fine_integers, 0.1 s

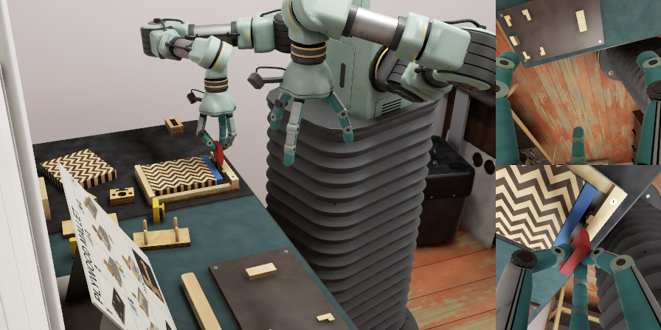R 331 -150 93, 4 11 -99, -96 28 0, 7, tips 0 -17 146, 4 7 143, -6 7 143. L 451 297 322, 0 0 -100, 0 -100 0, 142, tips 0 82 147, 71 -41 147, -71 -41 147. Base. Camera 1146 1043 812, -53 -70 -47, -80 60 0
33133,-15025,9304,-18312,24296,1031,653,0,-1672,14558,358,694,14339,-630,680,14283,45134,29687,32198,31410,39,-33,14210,0,8200,14657,7109,-4105,14653,-7109,-4104,14653,0,0,0

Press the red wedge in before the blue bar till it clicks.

33139,-15185,9294,-18314,24298,1036,3178,0,1497,12478,-2503,-1531,11209,2207,-1333,11453,45111,29646,32213,31415,37,-17,14210,0,8202,14656,7109,-4105,14653,-7109,-4105,14653,1,-10,-2
